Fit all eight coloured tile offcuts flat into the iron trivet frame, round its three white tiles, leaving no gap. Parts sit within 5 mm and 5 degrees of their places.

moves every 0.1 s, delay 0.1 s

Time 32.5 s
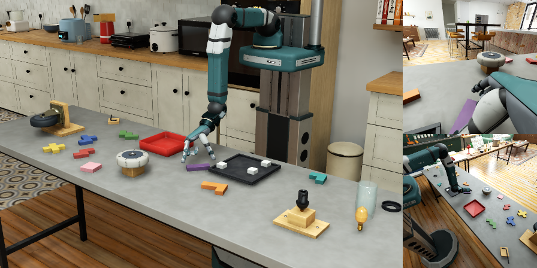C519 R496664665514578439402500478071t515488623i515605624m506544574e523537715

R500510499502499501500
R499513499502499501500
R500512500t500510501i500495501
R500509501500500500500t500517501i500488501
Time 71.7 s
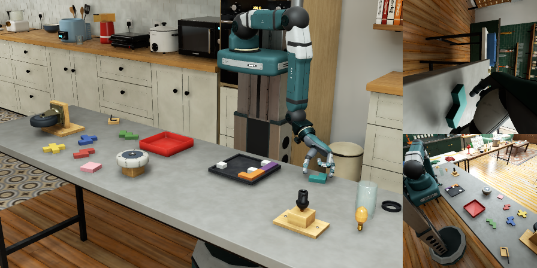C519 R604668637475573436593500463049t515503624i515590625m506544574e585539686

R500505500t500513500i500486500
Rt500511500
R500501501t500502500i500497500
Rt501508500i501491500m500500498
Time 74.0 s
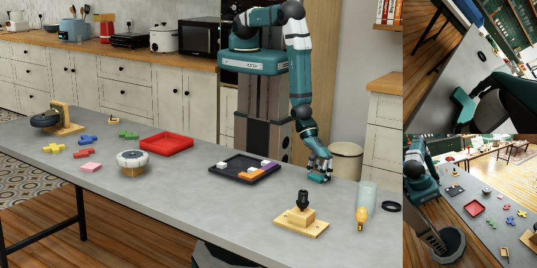C519 R604669637492600495551500414036t515511624i515581626m506544566e581532685

R498500499506520487500
R498500500505520487500
R497500500504520487500
R497500500503519486500t500505500
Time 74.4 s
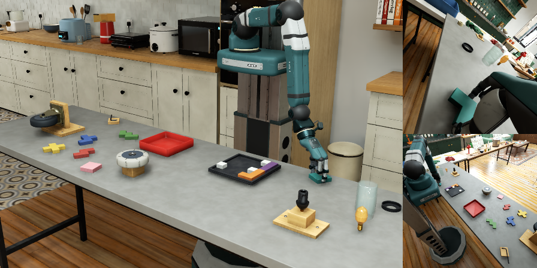C519 R604669637511599503523500403037t516511625i515581626m506544567e579532684

R498501501502519486500
R498501501501518486500
R498501501500516487500
R498501501499512489500
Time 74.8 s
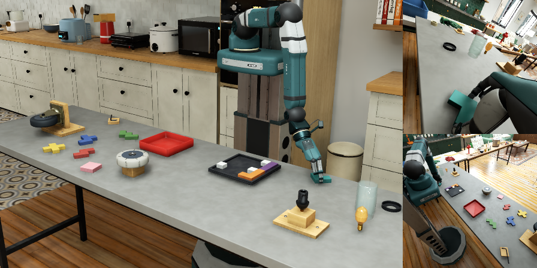C519 R604669637532595499497500400037t515511625i515581626m506544567e578534683

R498500501500507494500
R499500501
hold
hold
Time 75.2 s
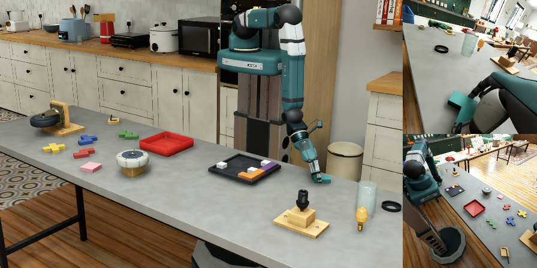C519 R604669637537593497490501400037t515511625i515581626m506544567e578535683

Rt500507499i500493499m500500501
R499498500t501513499i501488499
R495488501500501500500t501519498i502481497m500500499
R488477504499502500500t501520498i502481497m500500497
R471474510500505500500t501520497i502480496
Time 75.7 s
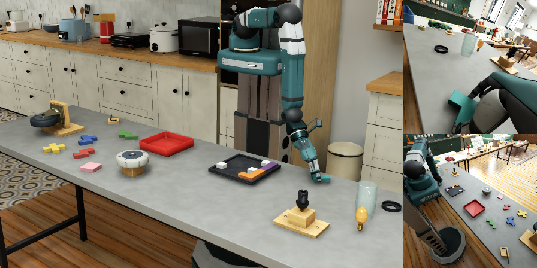C519 R602666637537593496490500401035t515512624i515580626m506544568e576530684

R454478515500509500500i502480497m500500497
R444486518500511500500
R440494520500512500500m500501498
R438499522500513501500
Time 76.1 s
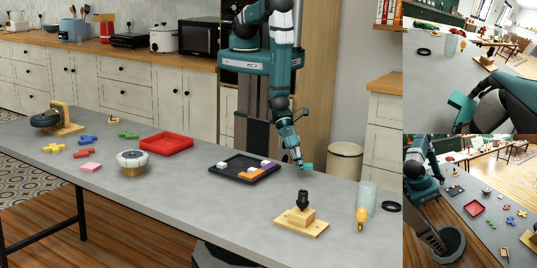C519 R583658644536593491476500403035t515512624i516580625m506544564e564522683

R437500523501514501500
R438500525501515501500
R439500526500515501500
R439501528500516501500
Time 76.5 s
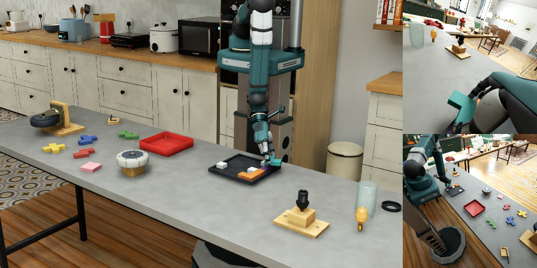C519 R557658654533593485457500410035t515512624i516580625m506545563e546522681

R441501529500517501500
R448502528500515500500
R457503525500513501500
R469507519501509501500
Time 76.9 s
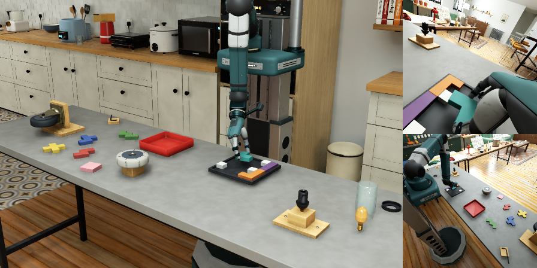C519 R534658665529593477438500422035t515512624i516580625m506545563e528525683

R480510512501506500500
R490508506500503500500
R496503502
hold
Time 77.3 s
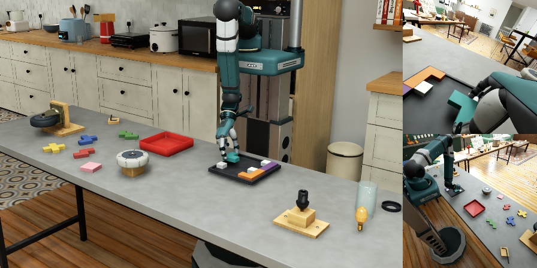C519 R527661669526593476432500427035t515512624i516580625m506545563e523528683

hold
R499500500500500500500
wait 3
R499500500
hold
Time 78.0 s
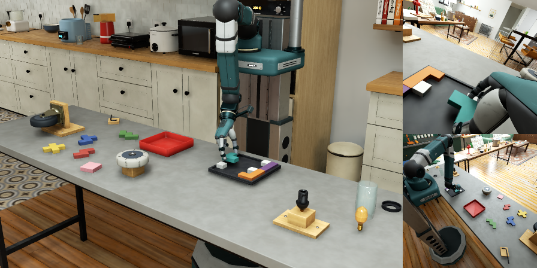C519 R527661669526593476432500427035t515512624i516580625m506545563e523528683

hold
hold
R501500501
R501501502
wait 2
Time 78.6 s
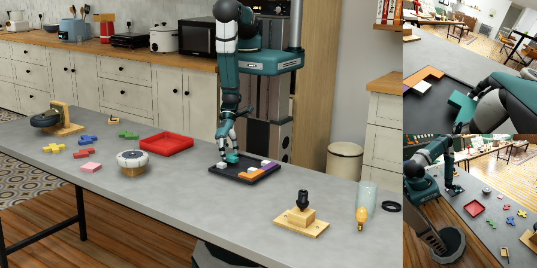C519 R527662670526593476432500427035t515512624i516580625m506545563e523529683

R500502500
R500504500
R500504501
R500502501
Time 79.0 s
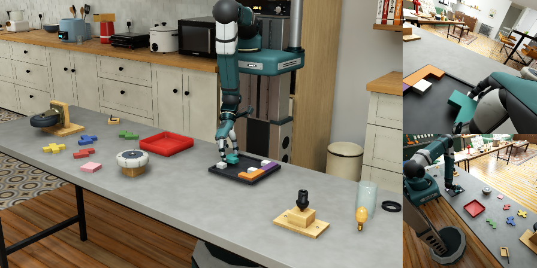C519 R527663670526593476432500427035t515512624i516580625m506545563e523530683

R499501500
R498500500501499501500t502515499i501485498
Rt500505500i500495500
R499500500500500500500t500499500i500501500
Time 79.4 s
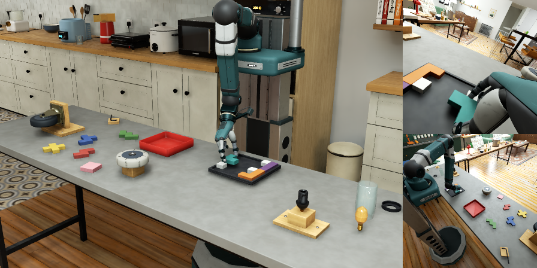C519 R527664670526594477432500426036t516512624i516580625m506545563e523530683

R500500500t500497500i500503500
Rt500495500i500505500
Rt500494500i500507500m500499505
Rt500496500i500505500m500498507
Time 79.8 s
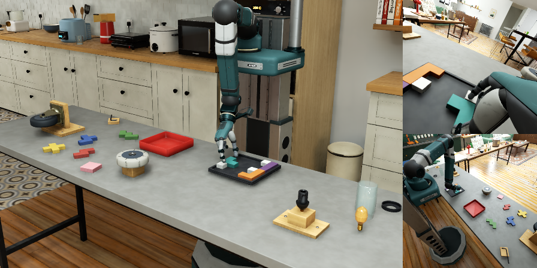C519 R527664670526594476432500427042t515508625i515584626m506545563e523531683

Rt500499500m500498508
Rm500500506
hold
Rm500501502
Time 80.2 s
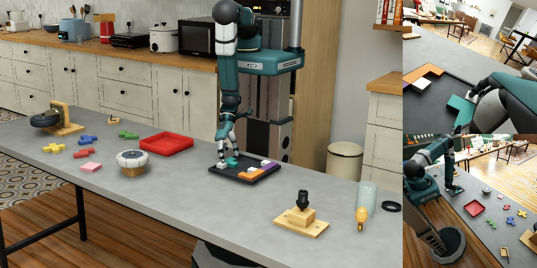C519 R527664670526594476432500427045t515505625i515588626m506543572e523531683

hold
Rm500500501
hold
R500498500
R501496501501498501500
R506496504507489506500
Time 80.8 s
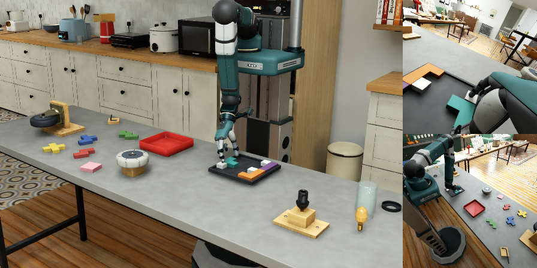C519 R527663670525594477433500426045t515505625i515588626m506544574e523530683

R511497507514478511500
R512497509516471514500
R512497509514469515500
R510498508511469515500
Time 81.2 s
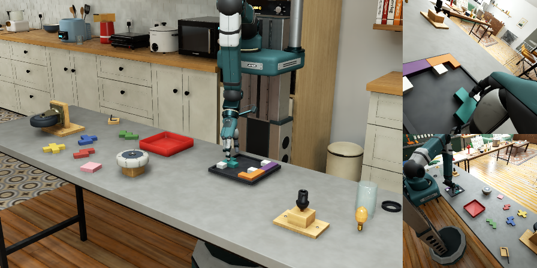C519 R531662675509599504465507407045t515506625i515588626m506544574e528521684

R509498507508470514500
R507498505506474512500
R506499504504478510500
R504500503502485507500
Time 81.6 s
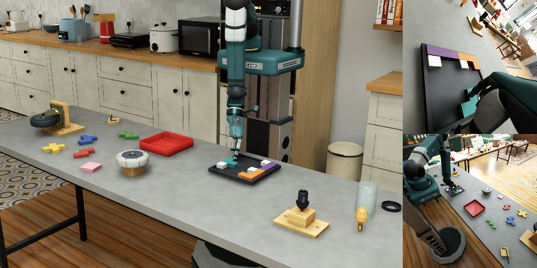C519 R533661677486598513501513401045t515506625i515588626m506544574e532518684

R503500502501491504500
R502504501
R501508500500499501500
R500509500
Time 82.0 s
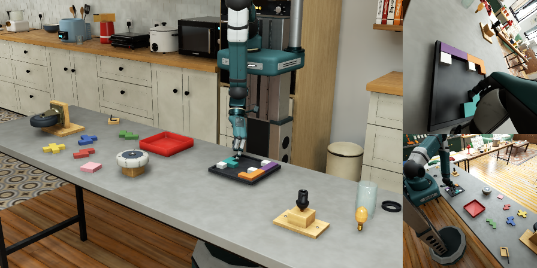C519 R533663678481598512509514401045t515506625i515588626m506544574e533520683

R499507499500500500500
hold
R498501498
R498500497500501500500
